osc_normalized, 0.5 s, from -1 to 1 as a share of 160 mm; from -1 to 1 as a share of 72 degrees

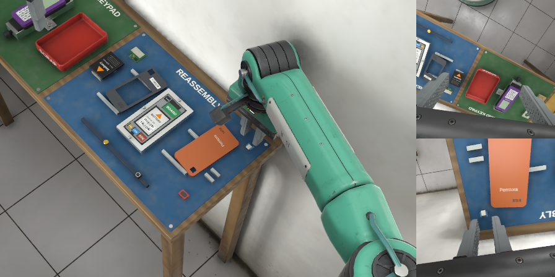R 632 -250 45, 0 1 -100, 27 96 1, 20. L 532 176 233, 0 0 -100, 0 100 0, 110. Camera 122 -379 919, 46 19 -87, 48 -87 6

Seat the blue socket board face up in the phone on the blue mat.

[0.000, -0.016, -0.142, -0.006, 0.004, -0.014, 0.63, 0.000, 0.000, 0.000, 0.000, 0.000, 0.000, -1.00]
